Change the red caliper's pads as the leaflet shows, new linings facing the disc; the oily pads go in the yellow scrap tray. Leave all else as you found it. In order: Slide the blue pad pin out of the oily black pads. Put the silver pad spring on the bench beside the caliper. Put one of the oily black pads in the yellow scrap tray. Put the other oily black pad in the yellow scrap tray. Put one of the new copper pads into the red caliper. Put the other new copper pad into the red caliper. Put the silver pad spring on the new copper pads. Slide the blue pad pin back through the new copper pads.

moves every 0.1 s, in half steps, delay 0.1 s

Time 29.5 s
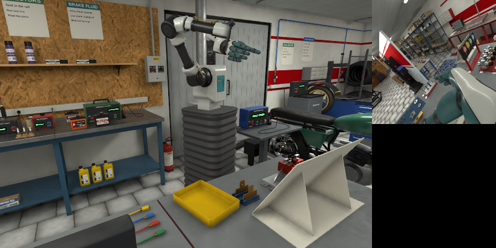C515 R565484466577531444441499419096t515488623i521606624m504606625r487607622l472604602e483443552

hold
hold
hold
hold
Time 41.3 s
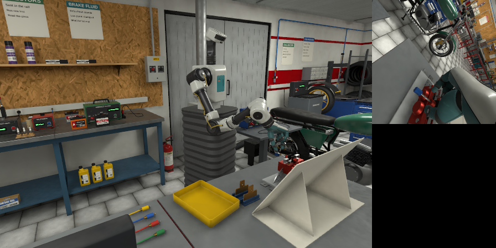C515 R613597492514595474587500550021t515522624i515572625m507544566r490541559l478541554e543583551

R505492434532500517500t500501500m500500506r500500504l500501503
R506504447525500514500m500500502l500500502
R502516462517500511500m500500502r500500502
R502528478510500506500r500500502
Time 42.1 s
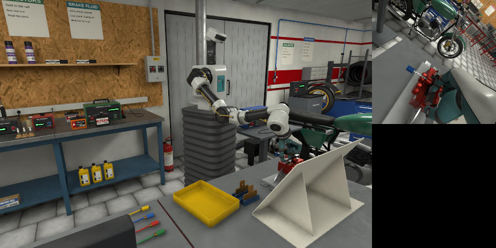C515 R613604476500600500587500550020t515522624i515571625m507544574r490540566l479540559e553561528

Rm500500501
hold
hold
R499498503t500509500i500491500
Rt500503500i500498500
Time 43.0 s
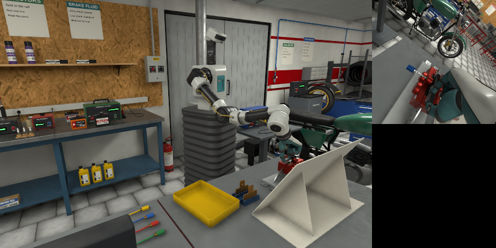C515 R614604476500600500587500550010t515529624i516565625m506544573r490540565l479539558e553561528

R499488503t501513496i502487496m500500497r500500497l500500498
R499476503t502518494i503483494
R497460504t502517495m500500497r500500497l501500497
R489450506t502518495i502482494m500500497r500500497
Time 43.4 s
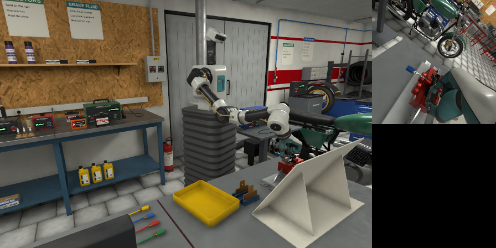C515 R614602476500600500587500550008t515530623i516564625m506544571r490540563l479539558e553560528

R468454508m500500497r500500497l501501498
R442466511i502483494m500500497r500500497l500500498
R413486515m500500497l500500498
R394508518i503482494m500500497r500501497l500500498
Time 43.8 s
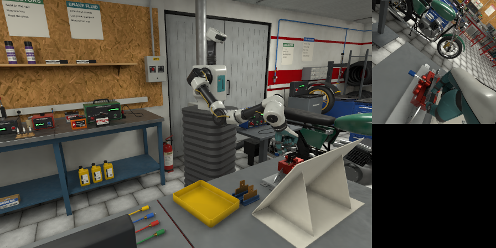C515 R607594477500600499587500550008t515530624i516564625m506544568r490540560l479540555e547564527

R393536517
R404558516m500501497l500501498
R419578514
R436590512r499501499l500501499
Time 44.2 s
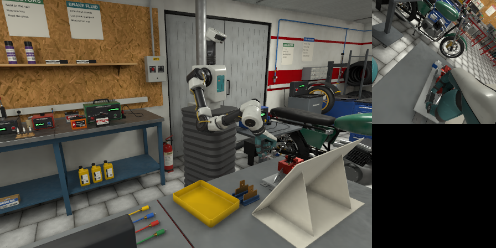C515 R585601480500600499587500550008t515530624i516564625m506544564r491541557l479540552e523573529

R453588510
R468578508
R484560504r500501499l500501499
R495540503
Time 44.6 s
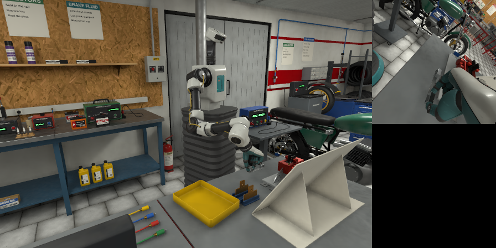C515 R574620482500600500587500550009t515530624i516564625m506545563r490542557l478541551e512578533

R499522503
R501510502
R502502504
hold
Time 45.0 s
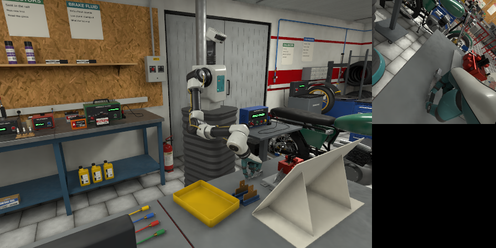C515 R573627482500600500587500550009t515530624i516564625m506545563r490543556l478542551e513579534

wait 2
Rt501509498i501491498
R502494504t499500500i500499500
R502486504t500498500i500502500
R502476504t500496500i500504500
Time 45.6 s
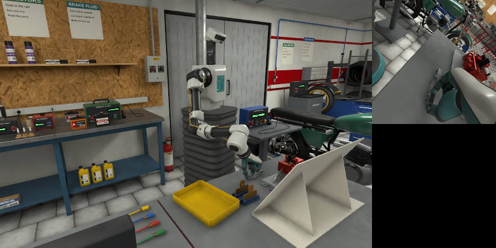C515 R573627482500600500587500550010t515529624i516564625m506545563r490543556l478542551e513579535

R504458503t500492500i500508500m500499503r500499502l500499501
R510440501496500497500m500499507r500497503l501498505
R530426504490500494500i499504500m500498507r500498506l500499504
R549422507485500492500m500500506r500499504l501498504
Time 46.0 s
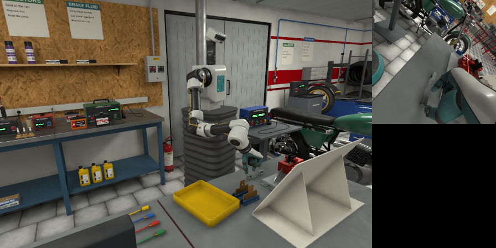C515 R574619482501600499587500550021t515522624i516572625m506544566r490541558l478540552e511578533

R571420509480500488500m500500505l501499504
R587420510476500486500r500500502l501499504
R597430511474500485500r500500502l500500503
R601442511474500485500r500500502
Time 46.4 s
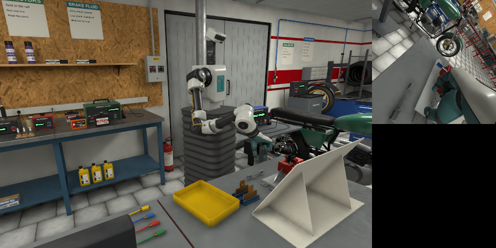C515 R589602483509598484587500550022t515520624i515573625m506543573r490540562l479539558e520579535

R606464511475500486500r500500502
R606484511475500486500r500500502
R587508510480500488500
R563524507486500491500
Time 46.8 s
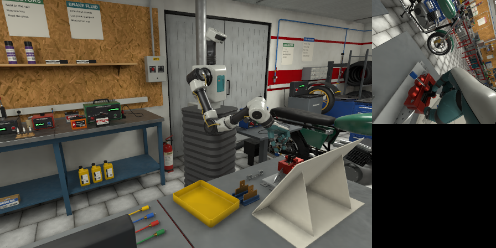C515 R612594484519592467587500550023t515520624i515573625m506543574r490540565l478539560e540580543

R534534504
R513534502
R504526503
R499514503
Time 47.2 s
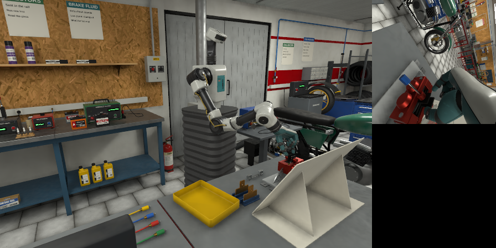C515 R621601484523589461587500550023t515520624i515573625m506543574r490540566l479539560e546580548

R500506504498500501500
hold
hold
R499496503
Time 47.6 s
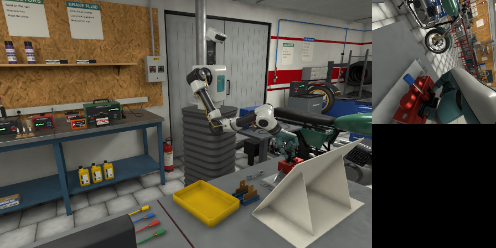C515 R621603484522589461587500550023t515520624i515573625m506543574r490540566l479539560e546581549

Rt501506500i500494500
R499498503t500512500i500488500
Rt500501500i500498500
R499498503t501507498i501493498m500500499r500500499l500500499
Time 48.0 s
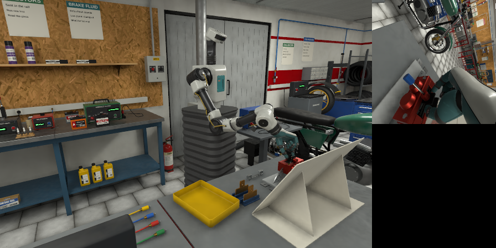C515 R621603484522589461587500550014t515526624i515567626m506543574r490540566l479539560e546581549

Rt501512497i502488496m500500497r500500497l501500497
Rt501518495i502483495
Rt501516496m500500497r500500497l501501497
R499490503m500500497r500500497
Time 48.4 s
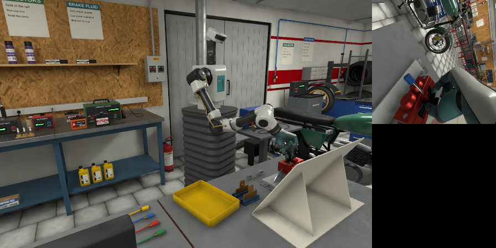C515 R621603484522589461587500550010t515529624i516565625m506543571r490540563l479539557e546581549

R499480503m500500497l500500498
R501464502m500500497r500500497l500500498
R501452502m500500497l500500498
R501438502
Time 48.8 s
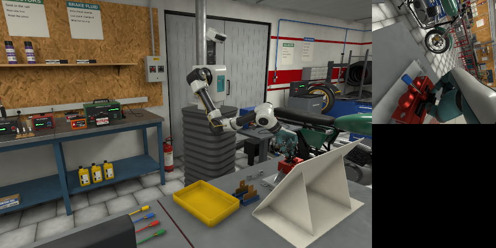C515 R621600484522589461587500550010t515529624i515564625m507543568r490540560l479539554e547580549

R499430498500502500500m500500497r500501498l500501498
R493432483499510498500
R482444467497520499500
R459466445497536499500m500501499r499501499l500501499
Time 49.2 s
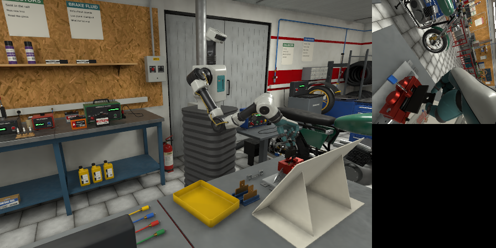C515 R621587482522589460588500547010t515529624i515564625m507543564r490541557l478540552e549577545

R440484428495550498500
R425500416495558498500
R416506411493560499500m500501499r500502499
R410510412493558499500
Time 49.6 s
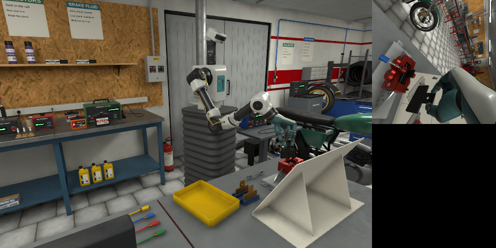C515 R608583467507588453599500515010t515529624i515564625m507544563r490541556l478541551e542577540

R409510415493556499500
R405510421494552501500
R400510429495548503500
R394510439495542503500
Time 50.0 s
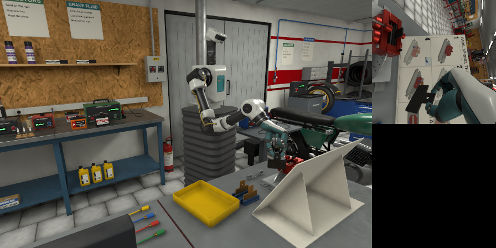C515 R588586448487586451597500474011t515529624i515564625m507545562r490543556l478541551e531577535

R388510449495536503500
R380510458495530503500
R374508468496524502500
R368510478498518501500
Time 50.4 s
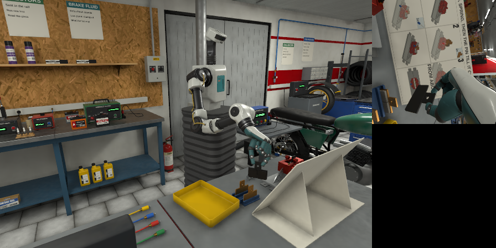C515 R563589435472584454586500449011t515529624i515564625m507545562r490543556l478541551e515576531

R363510483498514501500
R360510489498510501500
R363508494498508501500
R388508499498506501500
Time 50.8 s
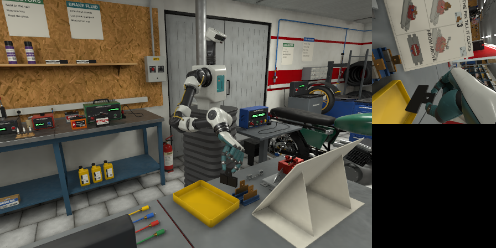C515 R533593431467584456579500439011t515529624i515564625m507545562r490543556l478541551e484566529

R411508500500504500500
R422510499500504500500
R428520498501508502500
R435536501501512502500
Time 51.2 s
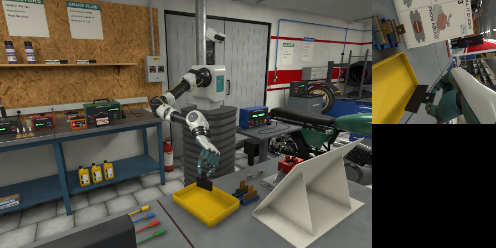C515 R511595430465583457577499436011t515529624i515564625m507545562r490543556l478541551e461543529

R454540502498514501500
R476536502498512501500
R496522502
hold
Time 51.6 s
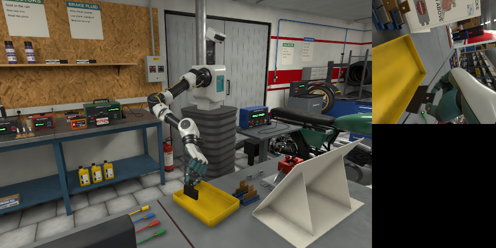C515 R501604429461583460571499430011t515529624i515564625m507545562r490543556l478541551e460544531

hold
hold
hold
R504508507
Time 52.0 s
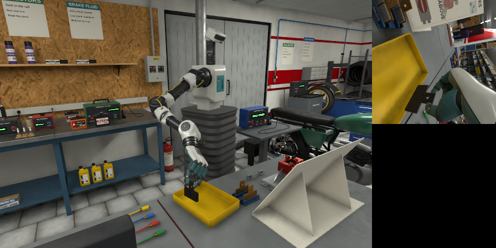C515 R501605429461583460571500430011t515529624i515564625m507545562r490543556l478541551e461547532

R508522511
R513538516500502500500
R516544517
R518540520
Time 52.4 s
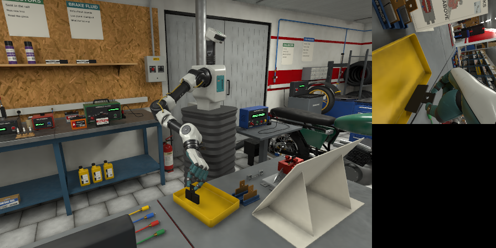C515 R502610431461583461570500429011t515529624i515564625m507545562r490543556l478541551e463554534

R520526521502500499500
R524518523503500496500
R525518525506500494500
R522526524508500493500
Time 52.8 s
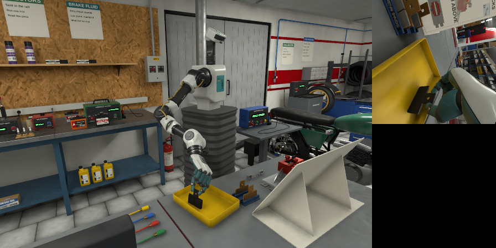C515 R507617435462584461570499429011t514529624i515564625m507545562r490543556l478541551e467562538

R520528521508500493500
R517530518509500491500
R514528513509500491500
R510524510507500492500
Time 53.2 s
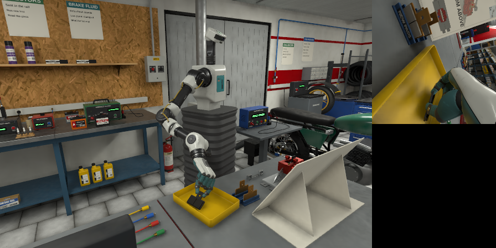C515 R511624440466588466570500429011t515529624i515564625m507545562r490543556l478541551e470566540

R506514506504500495500
R502506504504500498500
hold
hold
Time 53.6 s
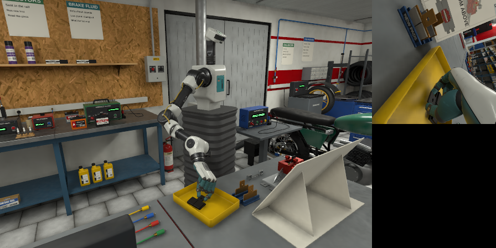C515 R512628441470591470570500429011t515529624i515564625m507545562r490543556l478541551e471568541

hold
R501498502t500508498i501492498
Rt499500500i500499500
R501488502t500498500i500502500
R501474502t500496500i500504500
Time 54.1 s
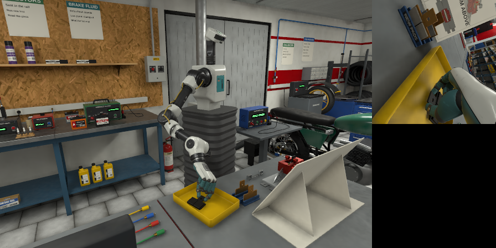C515 R512629441470591470570500429012t515528624i515565625m507545562r490543556l478541551e472568541

R501456502t500494500i500507500m500499503r500499502l500499501
R505442502500498500500m500499506r500497503l501497503
R521434509500494500500r500498506l501498505
R538436516500486500500t501498500m500500506r500499504
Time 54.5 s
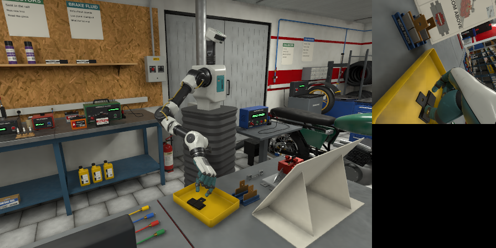C515 R513621441470591470571500429021t514522624i515572625m507544565r490541558l478540552e467562538

R569444527500476500500i500501500m500500506l500500502
R594454536500468500500r500500502l500500502
R608458540498462501500
R610460540498460501500m500500501r500500502
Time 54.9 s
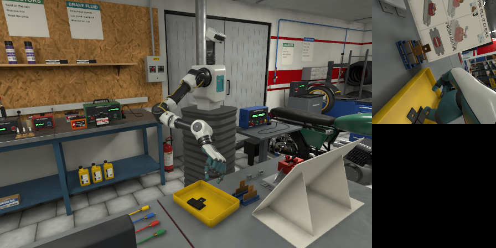C515 R526609446475590465581500442023t515520624i515573625m507544573r490540562l478539557e465558536

R614458543500460500500r500500502l501500502
R613458541500460500500r500500502
R615460540500460500500r500500502
R615464540498460501500l500500501
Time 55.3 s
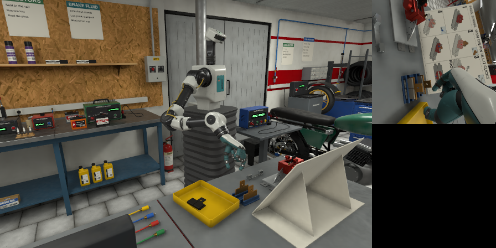C515 R551601455486590458595500469023t515520624i515573625m507544574r490540565l479539559e479570536

R616472542498460501500
R616480542500460500500
R619486543500460500500
R619490543498460501500
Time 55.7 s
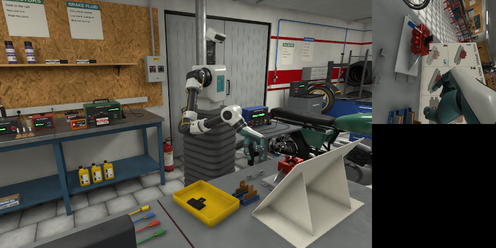C515 R576595463499590455600500498023t515520624i515573625m507544574r490540566l479539560e504580538

R619494543497460499500
R617494544499458498500
R614494543500460500500
R608498540499464498500
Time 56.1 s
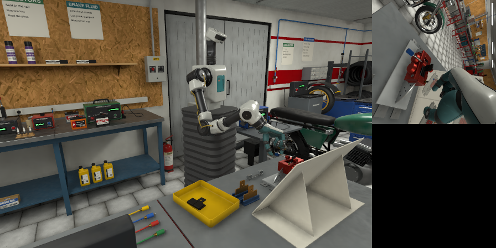C515 R602594472513589456596500528023t515520624i515573625m507544574r490540566l479539560e531582542

R588510532499472498500
R563524525500480500500
R535532515500490500500
R514534509
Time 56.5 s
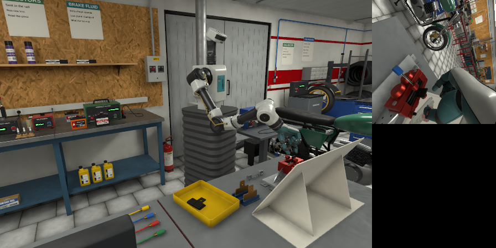C515 R622597479522589460588500548023t515520624i515573625m507544574r490540566l479539560e548577544

R503526505499500498500
R501514502
hold
hold
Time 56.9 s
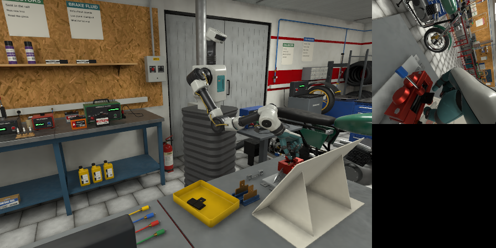C515 R624603480523589460587500550023t515520624i515573625m507544574r490540566l479539560e548578546

hold
R498498505t500511500i501489500
R498500505
Rt500502500i500497500
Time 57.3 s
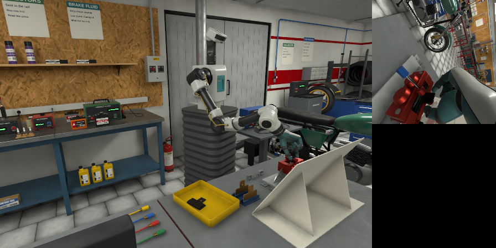C515 R624604480523589460587500549015t515526624i515568625m507544574r490540566l479539560e548578546

Rt500505499i500496499r500500499l500500499
Rt501511497i501489497m500500497r500500497l501500497
Rt501516495i502485495
R499490503m500500497r500500497l501501497
R500480504t501517495i502484495m500500497r500500497l501500497
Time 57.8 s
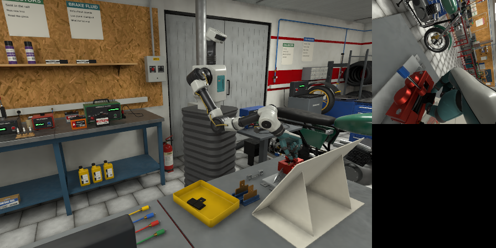C515 R624604480523589460587500549010t515529624i515564625m507544571r490540563l479539557e548578546

R500464504m500500497r500500497l500500498
R500452504m500500497r500500497l500500498
R497440504m500500497r500501497l500500498
R495432503
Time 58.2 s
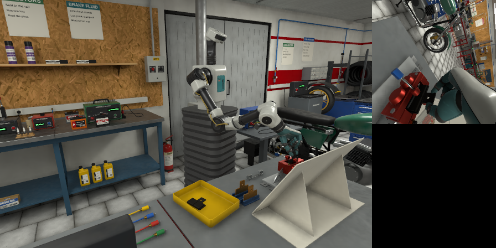C515 R624598480523589460587500549010t515529624i515564625m507544568r490540560l479539554e549577545

R486434496500504500500m500500497r500501498l500501498
R471446488500510500500
R446464475497518499500
R425484461497526499500t501516496m500501498r499501499l500501499
